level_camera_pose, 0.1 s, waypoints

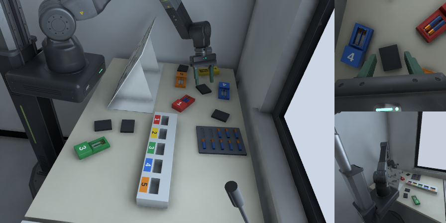R 205 623 977, 16 92 -37, -96 6 -29, 61. Base. Camera 675, 3 64 77, 100 -5 0
R551656494516592463404506471061 B500500500

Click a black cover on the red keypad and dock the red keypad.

R553659496519588457409500458060
